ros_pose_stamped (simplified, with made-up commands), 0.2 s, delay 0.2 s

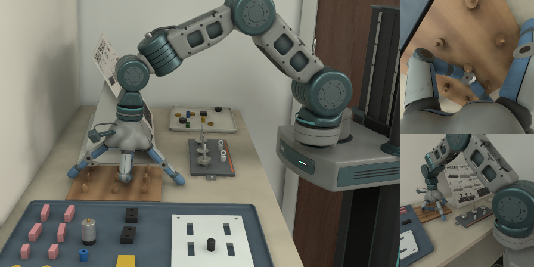R 630 71 2, 5 -2 -100, -30 -95 0, 25, tips 0 -22 128, 124 0 138, 0 22 128, -124 0 138. Base. Camera 872 1170 504, -34 -89 -32, -94 34 4
pose: {position: {x: 0.6302, y: 0.0706, z: 0.0024}, orientation: {x: 0.988, y: -0.154, z: 0.025, w: 0.006}}
gripper: {position: 0.0252}
thumb: {thumb_x: 0.0000, thumb_y: -0.0219, thumb_z: 0.1277}
index: {index_x: 0.1237, index_y: 0.0000, index_z: 0.1378}
middle: {middle_x: 0.0000, middle_y: 0.0223, middle_z: 0.1276}
ring: {ring_x: -0.1245, ring_y: 0.0000, ring_z: 0.1377}
base: {forward: 0.0000, left: 0.0000, turn_left: 0.000}

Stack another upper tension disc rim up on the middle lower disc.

pose: {position: {x: 0.6300, y: 0.0707, z: 0.0017}, orientation: {x: 0.988, y: -0.154, z: 0.025, w: 0.006}}
gripper: {position: 0.0187}
thumb: {thumb_x: 0.0000, thumb_y: -0.0189, thumb_z: 0.1258}
index: {index_x: 0.1169, index_y: 0.0000, index_z: 0.1441}
middle: {middle_x: 0.0000, middle_y: 0.0183, middle_z: 0.1246}
ring: {ring_x: -0.1163, ring_y: 0.0000, ring_z: 0.1447}
base: {forward: 0.0001, left: 0.0000, turn_left: 0.000}
